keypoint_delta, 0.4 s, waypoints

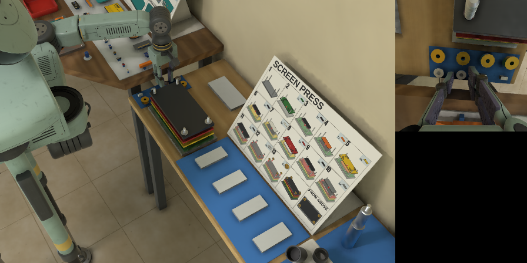R -121 1069 1129, 0 100 0, -81 0 -59, 31. Camera 1099, -1 77 64, 100 1 0

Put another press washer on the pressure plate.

R500507500500499500500499500
